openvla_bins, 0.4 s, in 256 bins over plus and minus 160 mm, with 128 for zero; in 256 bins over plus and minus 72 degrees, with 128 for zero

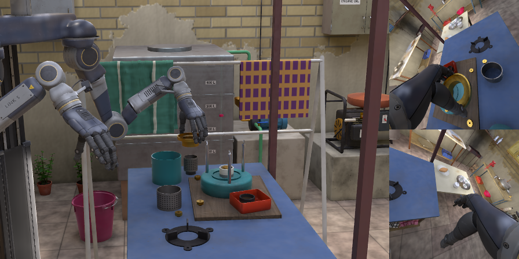R -251 77 1289, 0 97 26, 88 12 -46, 96, tips 15 -12 123, 21 106 124, 4 106 125, -13 107 122, -28 104 102. L -19 26 1886, 0 96 26, -55 -22 81, 94, tips 15 10 124, 21 -100 126, 4 -99 126, -13 -95 121, -28 -95 107. Base. Camera 735, -1 -97 -26

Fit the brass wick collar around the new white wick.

128 128 128 128 128 128 255 128 128 128 128 128 128 128 128 128 128 128 128 128 128 128 197 105 122 130 125 128 210 128 128 128 128 128 128 128 128 128 128 128 128 128 128 128 128 128 128
